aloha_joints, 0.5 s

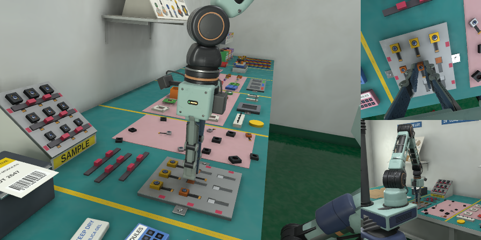R joints -27 34 -1 109 2 37 24, 451 210 40, 0 1 -100, 2 -100 -1, 16. Torso joints 307. Base. Camera 330 708 330, 28 -90 -34, -94 -32 8
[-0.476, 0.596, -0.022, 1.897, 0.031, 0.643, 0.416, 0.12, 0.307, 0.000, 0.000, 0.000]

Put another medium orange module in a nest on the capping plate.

[-0.477, 0.612, -0.023, 1.899, 0.034, 0.624, 0.422, 0.08, 0.307, 0.000, 0.000, 0.000]
